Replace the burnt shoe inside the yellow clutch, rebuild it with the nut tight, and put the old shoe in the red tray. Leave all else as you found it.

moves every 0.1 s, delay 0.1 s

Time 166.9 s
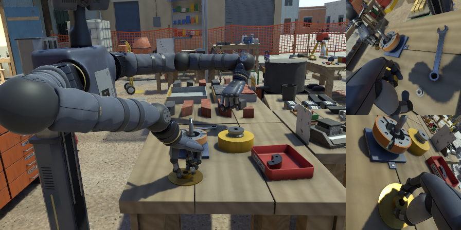C517 R504601433500600500575500567028t515525624i523567625m506568625r491540559l479539554e441527356 L554585526500600500569500572015t517474606i517432607m506456574r490459566l479462559e508537583

R500499500
hold
R500498500t501513497r500501499l500501499
R500487501
R500473502
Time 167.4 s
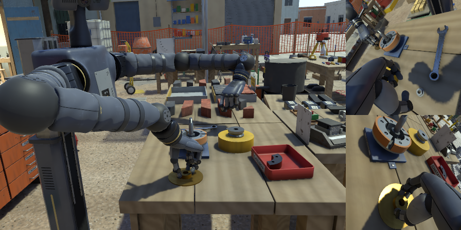C517 R504601433500600499575501567028t515524624i523566625m506568626r490541557l478541552e441527356 L554585526500600500569500572015t517474606i517432607m506456574r490459566l479462559e508537583

R500461503t501515496m500491497r500502499l500501499
R501453504t501517495i499493498
R501449504t501519495i499492498m500490496e495481501
R501450507
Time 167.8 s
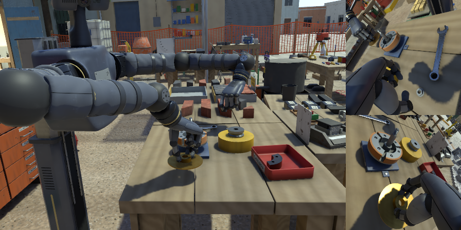C517 R505583434500600500575500566027t515525624i523566625m506568626r490543556l478542551e438521356 L554585526500600500569500572015t517474606i517432607m506456574r490459566l479462559e508537583

R503456516t501518495
R505464527
R508478539
R510491546e543474524
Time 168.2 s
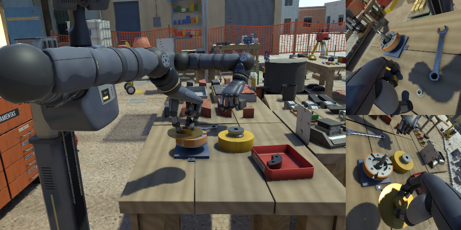C517 R506567441500600500575500567027t515525624i523566625m506568625r490543556l478542551e443514359 L554584526500600500569500572015t517474606i517432607m506456574r490459566l479462559e508537583

R510499549e545476529
R509501549e544480533
R508501546e540484534
R507500542e535488533
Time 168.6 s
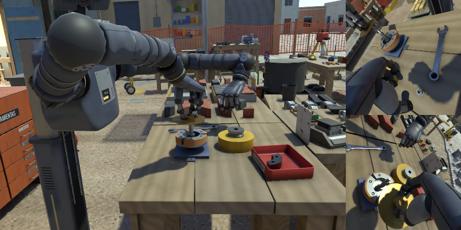C517 R510565464500600499575501567027t515525624i523566625m506568625r490543556l478542551e466502376 L554585526500600500569500572015t517474606i517432607m506456574r490459566l479462559e508537583

R506500533e526492527
R504500522
R502499510
R500499502
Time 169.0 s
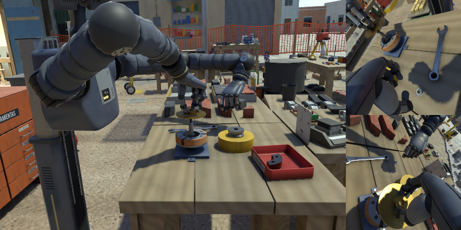C517 R512565477500600499575501567027t515525624i523566625m506568625r490543556l478542551e474500385 L554585526500600500569500572015t517474606i517432607m506456574r490459566l479462559e508536583

hold
hold
R499503500
R498509500
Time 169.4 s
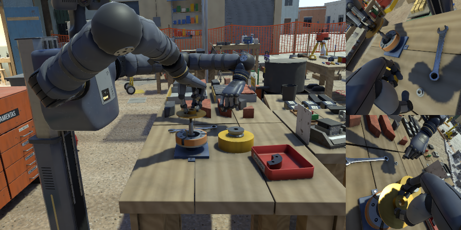C517 R512565477500600500575500566027t515525624i523566625m506568625r490543556l478542551e474500385 L554585526500600500569500572015t517474606i517432607m506456574r490459566l479462559e508536583

R498515499
R499519499
R499521500
R500521500
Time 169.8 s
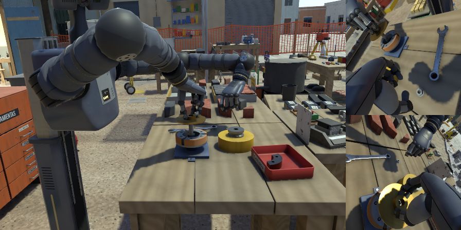C517 R512573477500600500575500566027t515525624i523566625m506568625r490543556l478542551e477505385 L554585526500600500569500572015t517474606i517432607m506456574r490459566l479462559e508536583

R500520500e506509503
R499519500
R499515500
R499511500
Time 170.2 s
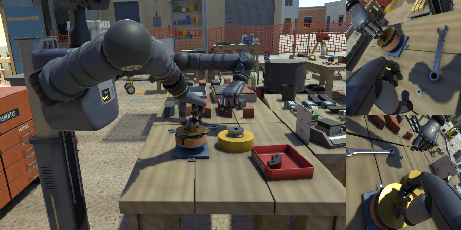C517 R512581477500600500575500567027t515525624i523566625m506568625r490543556l478542551e479508385 L554585526500600500569500572015t517474606i517432607m506456574r490459566l479462559e508537583

hold
hold
R500500500
hold
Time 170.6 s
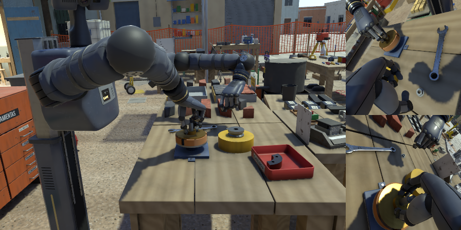C517 R512584477500600500575500567027t515525624i523566625m506567625r490543556l478542551e480510385 L554585526500600500569500572015t517474606i517432607m506456574r490459566l479462559e508536583

R500501500t500514496i500494498m500492497
R500501500500499500500t500505499i500498499m500497499
Rt500499500i500501500m500501500
Rt500498500i499503500m500502500
R500498500t500497500i500504500m500503500
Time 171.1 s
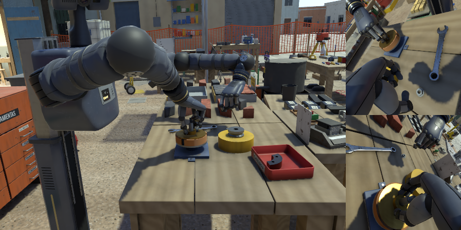C517 R512584477500600500574500567030t515523624i524567625m506569625r490543556l478542551e480510385 L554585526500600500569500572015t517474606i517432607m506456574r490459566l479462559e508536583

R500488500500501500500t500496500i500504500m500504500
R500476500t500489500i500512501m500512500r500498504l501498502
R500465500t500482500i500519501m500519500r500499503l500499503
R504460501i500517500m500517500r500498507l501498505e488473502
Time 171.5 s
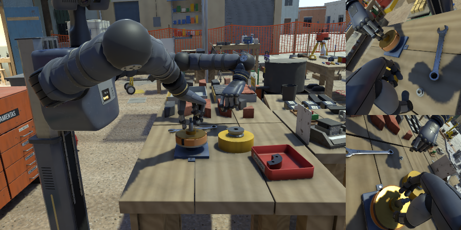C517 R512577477500600500575500566048t515515624i524577626m506578626r490542558l478541552e478507385 L554585526500600500569500572015t517474606i517432607m506456574r490459566l479462559e508537583

R519468504t500491500r500499504l500499503e497481508
R534481507m500503500r500500504l501498503
R543493508r500500502l501499503
R546501509r500500502
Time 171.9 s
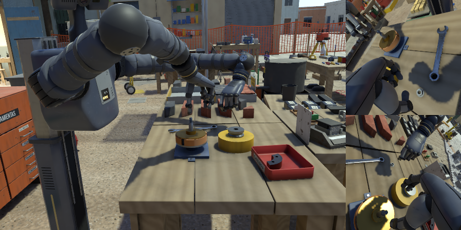C517 R522565480500600499575500566074t515503624i524591625m506591625r490541563l479539557e477500388 L554584526500600500569500572015t517474606i517432607m506456574r490459566l479462559e508536583

R545506509r500500502
R544508509r500500502l500500501e519511522
R542512508r500499501e518512522
R538516507
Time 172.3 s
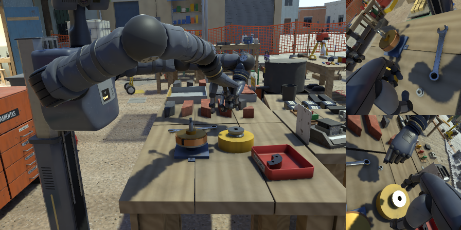C517 R544569485499600499575501567074t515502624i524591625m506591625r490541566l479539559e487506399 L554585526500600500569500572015t517474606i517432607m506456574r490459566l479462559e508536583

R528515505
R519511503
R509505501
hold
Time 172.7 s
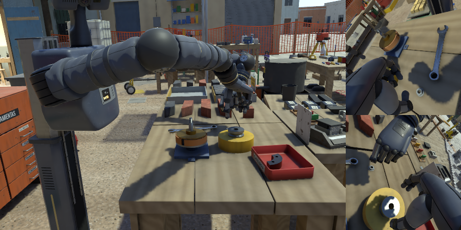C517 R553574487499600500575501567074t515502624i524591625m506591625r490540566l479539559e492512404 L554585526500600500569500572015t517474606i517432607m506456574r490459566l479462559e508536583

R500500500
hold
R500503500
R499513499
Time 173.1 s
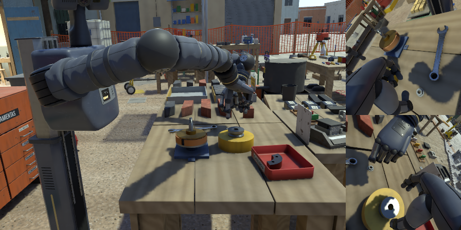C517 R553574487500600500575500567074t515502624i524591625m506591625r490540566l479539559e492512404 L554585526500600500569500572015t517474606i517432607m506456574r490459566l479462559e508536583

R499523498
R500527498e503510501
R500527499
R500524500
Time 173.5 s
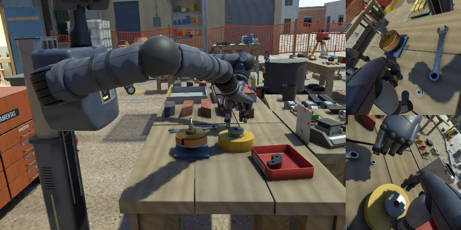C517 R553584486500600500575500566074t515502624i524591625m506591625r490540566l479539559e493515404 L554585526500600500569500572015t517474606i517432607m506456574r490459566l479462559e508536583

R500520500
R500511500
hold
hold
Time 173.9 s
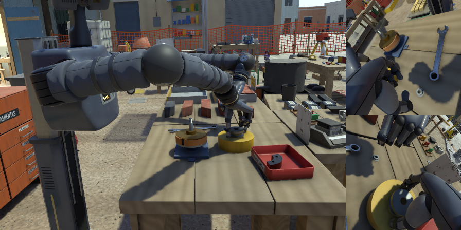C517 R553591486500600500575500566074t515502624i524591625m506591625r490540566l479539559e494520405 L554585526500600500569500572015t517474606i517432607m506456574r490459566l479462559e508536583

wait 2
R500499500t500505500i500494500m500495500
R500498500
Rt500505500i500494500m500495500
Rt500505500i500495500m500495500
Rt500505500i500495500m500495500
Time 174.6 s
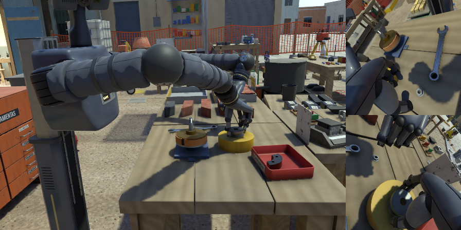C517 R553590486500600500575500567064t515507624i524585625m506586626r490540566l479539559e494519405 L554585526500600500569500572015t517474606i517432607m506456574r490459566l479462559e508536583

Rt500504500i500495500m500495500
Rt500504500i500495500m500495500
Rt500504500i500500501m500495500
Rt500505500i500497500m500497499
Rt501519498i499490499m500491498r500500498l500501498
Rt502532493i498483497m500485496r500500497l501500497
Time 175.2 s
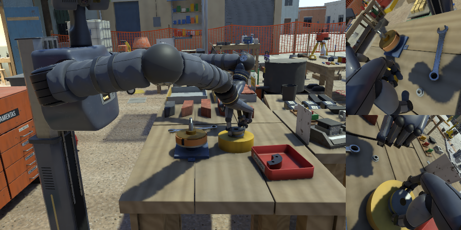C517 R553590486500600500575500567052t515512624i524580626m506580626r490540566l479539559e494519405 L554585526500600500569500572015t517474606i517432607m506456574r490459566l479462559e508536583

Rt503535491i498482497m500483495r500500497l501500497
Rt503537490i498480496m500481494r500500497l501501498
R500497500r500500497l500500498
R499485500r500500497l500500498
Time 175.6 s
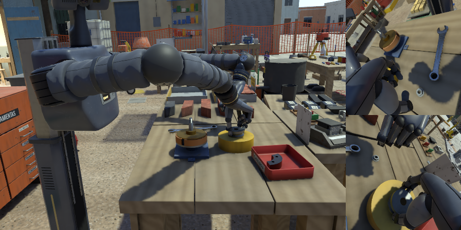C517 R553590486500600499575501567049t515515624i524578626m506579625r490540561l479540555e494519405 L554585526500600500569500572015t517474606i517432607m506456574r490459566l479462559e508536583

R498470500r500500497l500500498e495483497
R497452500e493475497
R494439500r500501498l500501498e491473496
R491437499e489473495
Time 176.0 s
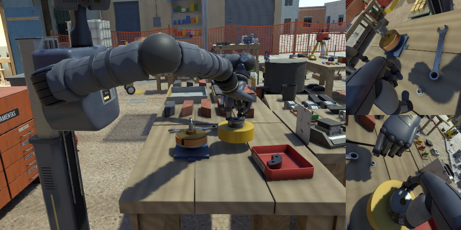C517 R552577486500600499575501566049t515514625i524578626m507579625r491540559l479540553e492514404 L554585526500600500569500572015t517474606i517432607m506456574r490459566l479462559e508537583

R487443498e488474494
R473458495t504537490r499501499l500501499e484476487
R459471493e479478480
R450485491e477483477
